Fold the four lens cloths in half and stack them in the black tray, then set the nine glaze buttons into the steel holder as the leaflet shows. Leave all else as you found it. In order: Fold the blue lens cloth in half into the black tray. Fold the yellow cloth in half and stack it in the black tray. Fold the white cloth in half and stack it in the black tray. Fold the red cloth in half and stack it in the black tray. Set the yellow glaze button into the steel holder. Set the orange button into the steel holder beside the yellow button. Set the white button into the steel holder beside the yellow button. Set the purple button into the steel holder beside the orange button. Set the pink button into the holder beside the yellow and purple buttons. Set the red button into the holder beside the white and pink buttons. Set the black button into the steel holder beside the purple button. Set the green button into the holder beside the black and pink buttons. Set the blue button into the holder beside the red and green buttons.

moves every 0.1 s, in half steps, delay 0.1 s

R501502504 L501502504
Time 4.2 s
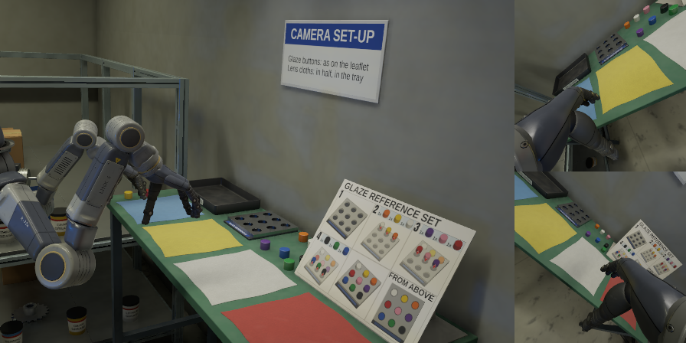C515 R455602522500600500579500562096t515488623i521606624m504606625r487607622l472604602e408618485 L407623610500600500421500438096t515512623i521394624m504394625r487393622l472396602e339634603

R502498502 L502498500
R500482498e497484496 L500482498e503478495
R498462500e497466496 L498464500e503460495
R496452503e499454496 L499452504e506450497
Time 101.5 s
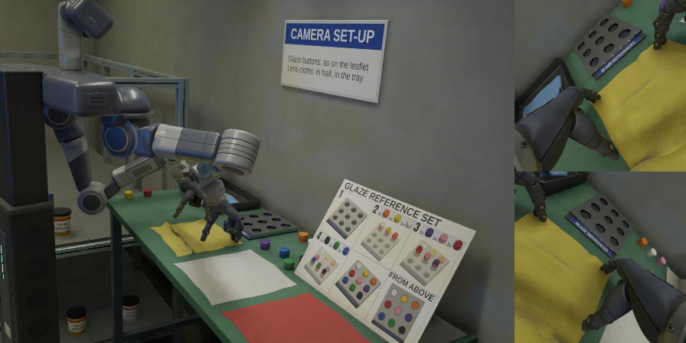C515 R481649605483598489578520559096t515488623i523606624m507608625r490540566l478539559e493562526 L454649649483598490412480456096t515513623i524394624m507393625r490460566l479461559e373633636

R514502508m500506499 L512502510
R514502510 L512502510
R514502510 L512502510m499495500
R512502508 L512502510
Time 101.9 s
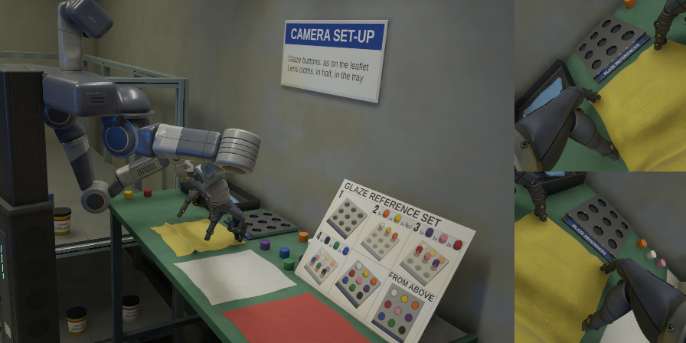C515 R484649607483598489578520559096t515488623i523606624m507608625r490540566l478539559e494562527 L457649651483598489412480456096t515513623i524394624m507393625r490460566l479461559e376632636

R511502506m500505499 L510502508
R509502504 L507504507
R505502503m499505500 Lm499494499
R502502502m499505500 L501504504
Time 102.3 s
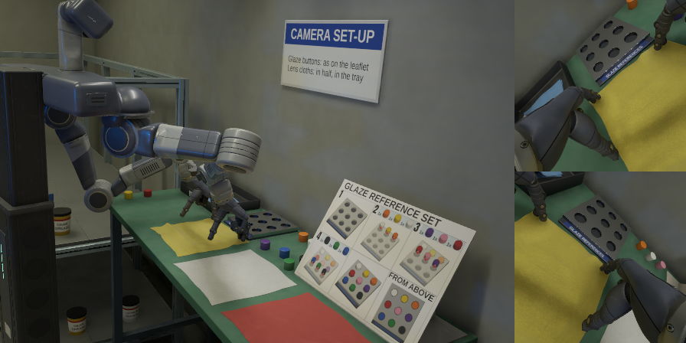C515 R486649608483598489578520559096t515488623i523606624m507607625r490540566l478539559e494562528 L459649652483598490412480456096t515512623i524394624m506395626r490460566l479461559e377631637

Rm499505500 Lm499493498
hold
Rm499505499
hold
R500500500 L500500500
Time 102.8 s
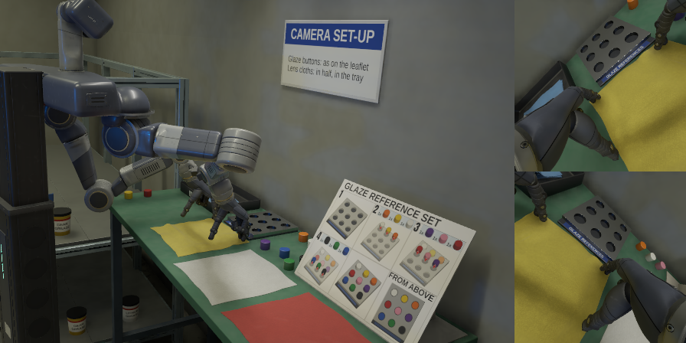C515 R486649608483598490578520559096t515488623i523606624m506606626r490540566l478539559e494562528 L459649652483598489412480456096t515512623i524394624m506393625r490460566l479461559e377631637

R500494500e501486506 L500492500
R496486499 L496486499500500500500m500496499
R481484487502500498500m500499500 L479484487501500496500m501502500
R467488475503500493500m501496500 L463488476503500493500m501505501
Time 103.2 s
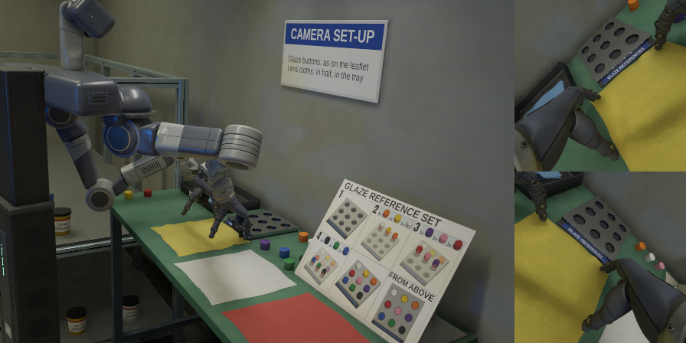C515 R485647607483598490578520559096t515488623i523606624m506611625r490540566l478539559e494560527 L458647652484598490412481456096t515512623i524394624m506389624r490460566l479461559e376631637

R459492473503500493500 L459492473505500493500
R461496475503500493500m500497500 L461496475503500493500m500503501
R463500476503500495500e492512481 L461500477503500495500
R465502476503500495500e491514483 L463502476503500495500
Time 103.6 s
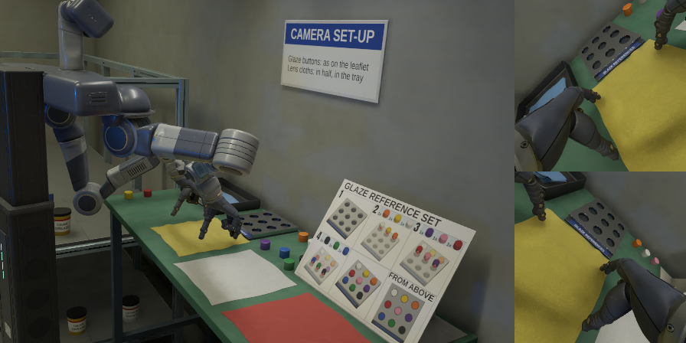C515 R477646602488599492579514559096t515488623i523606624m506607625r490540566l478539559e491563522 L450646646489599493412487455096t515512623i524394624m506393625r490460566l479461559e367635634

R465504476503500493500e491522483 L463506474503500495500
R463508476503500495500e489528484 L461508475503500495500
R463512474503500495500e489528484 L461512475
R467516477e492526487 L465514478502502498500
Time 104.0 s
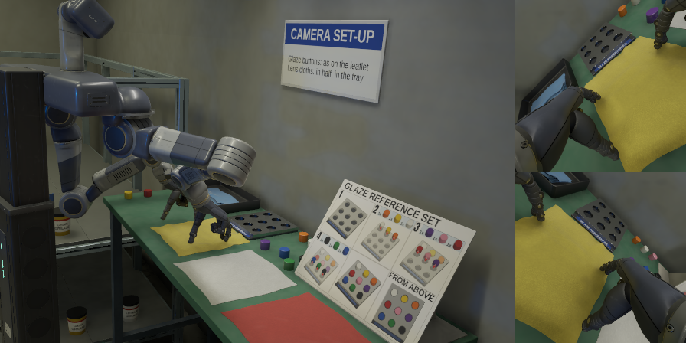C515 R470648596492600495580510559096t515488623i523606624m506607625r490540566l478539559e489568518 L442648641492600495411490455096t515512623i524394624m506394625r490460566l479461559e357637631

R480514489502500498500e495522493 L479514487
R491512497e498514500 L493514497
R498510500 L498510500
R498506500 L498506500
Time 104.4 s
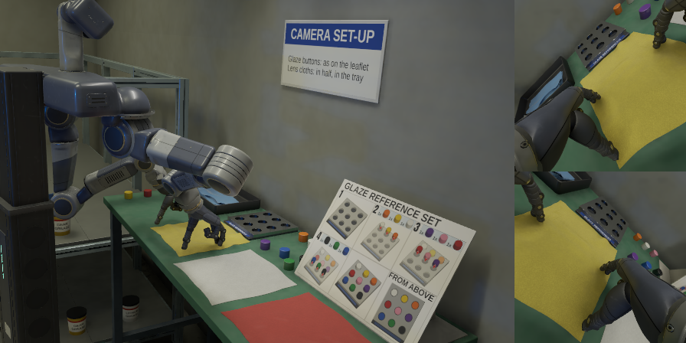C515 R468651595493600496580508560096t515488623i523606624m506606625r490540566l478539559e488571517 L440651639492600495411491456096t515512623i524394624m506394625r490460566l479461559e352637630

L496504501
R496502499m501500501 L496504499500500500500
R495502497 L494504499
R493500495 L491502497
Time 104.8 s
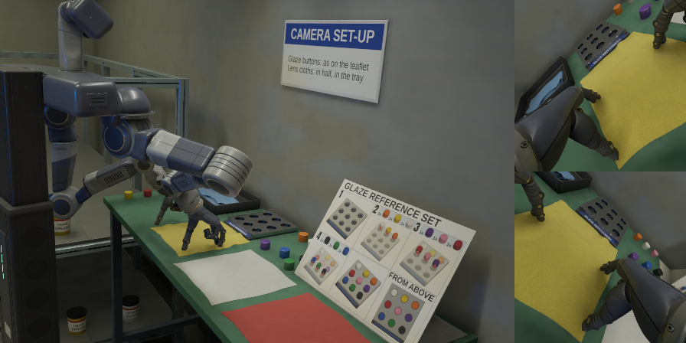C515 R468651594493600496580508560096t515488623i523606624m506607625r490540566l478539559e488572517 L439651639493600496411492456096t515512623i524394624m506393625r490460566l479461559e351637630

R489502496 L489502496
R487502494 L487502494
R484500493m500496501 L486502492
R484500493 L484502491m500504501
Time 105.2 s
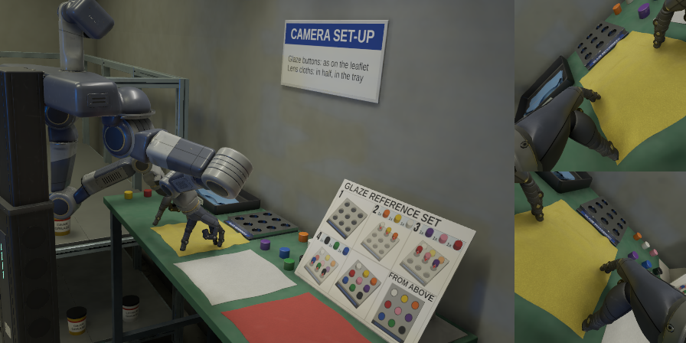C515 R466651593493600496580508559096t515488623i523606624m507610625r490540566l478539559e488573516 L438651638493600496411492456096t515512623i524394624m506390625r490460566l479461559e349637630

R484500493m500494501 L484502491m500505501
R484502493m500494501 L486502492m500506501
R484502493m500494501 L486502492m500507501
R486500492 L486502492m500507501
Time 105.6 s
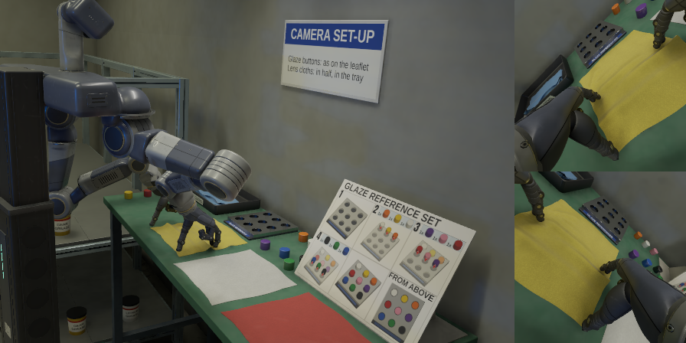C515 R464651592493600496580508560096t515488623i523606624m506609625r490540566l478539559e487574516 L435651636493600496411492456096t515512623i524394624m506391625r490460566l479461559e347637630

R488500492m500493501 L487502494m500507501
R489502494m500494501 L489502494m500507502
hold
hold
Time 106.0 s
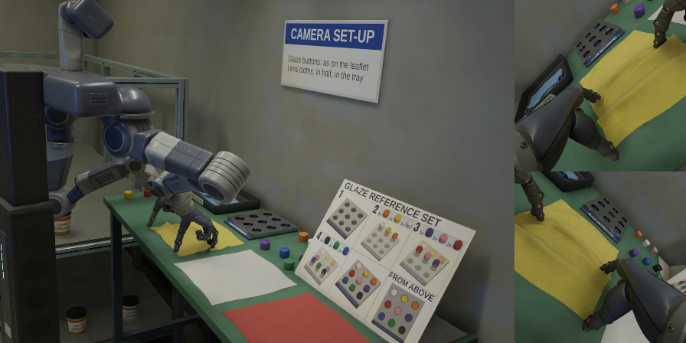C515 R462651591493600496580508560096t515488623i523606624m506607625r490540566l478539559e486575515 L434651635494600496411493456096t515512623i524394624m506393625r490460566l479461559e346637629

hold
Rm499494502
hold
hold
Rm500494501
Lm501506501
hold
Lm501507501
hold
hold
Lm500506501
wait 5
Lm500505501
hold
hold
hold
hold
Rm500494500
hold
hold
hold
Rm501496501
hold
Rm500497501
R496500501 L496500499m500504501
R498494500 L496496501
